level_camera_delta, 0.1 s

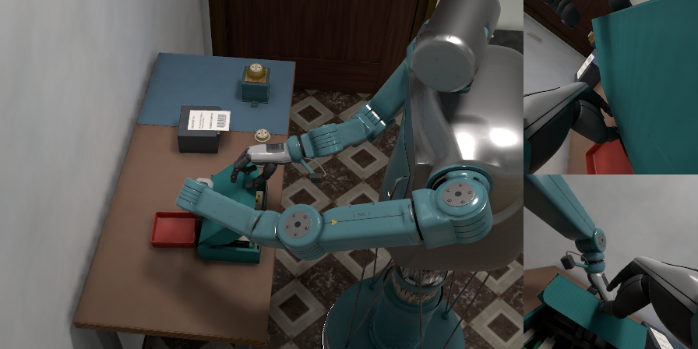R -47 1185 951, -55 81 -19, -83 -55 8, 12, tips 15 28 124, 15 67 126, 6 44 74. L -151 1312 960, -11 99 1, -4 0 -100, 12, tips 12 -28 124, 15 -68 125, 7 -43 72. Base. Camera 2213, 0 77 63, 100 0 0

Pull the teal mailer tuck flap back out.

R507502500500500500502t499498500i501500500m500500500 L501502500500500500499t503500500i500500500m500500500 B500500500
